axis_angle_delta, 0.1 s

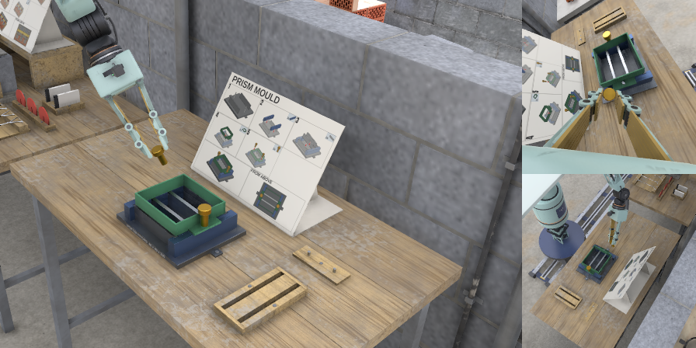R 727 -171 151, 10 -58 -81, -83 40 -39, 30. Base. Camera -119 -1275 912, 64 56 -52, 68 -73 5

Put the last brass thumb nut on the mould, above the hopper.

position: -1.7 -1.9 0.4; rotation: 0.10 0.77 0.62 12.6; gripper: 0.0
base: 0.0 0.0 0.0
